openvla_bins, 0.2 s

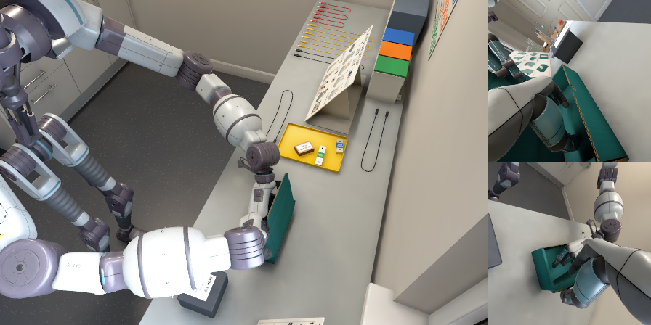R 61 236 1017, 45 55 70, -17 -72 67, 24, tips 21 28 153, 22 89 155, 9 54 93. L 83 212 1199, 36 68 64, 34 -74 59, 47, tips 17 -11 152, 20 -103 154, 9 -54 86. Base. Camera 1878, -1 -61 -79

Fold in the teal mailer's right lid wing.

129 126 130 130 134 132 49 128 125 128 128 129 128 128 128 128 128 128 129 129 128 128 93 128 129 128 128 127 129 128 128 129 128 128 128
